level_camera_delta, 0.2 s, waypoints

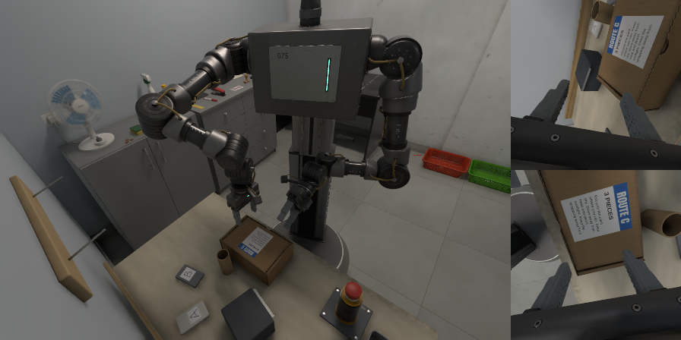R -97 659 583, -2 100 -3, -66 -3 -75, 70. L 35 668 551, -60 42 -68, 28 91 31, 69. Base. Camera 831, -6 62 78, 100 10 0

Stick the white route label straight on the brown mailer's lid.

R484486513501500500500 L516493484500500500499 B500500500
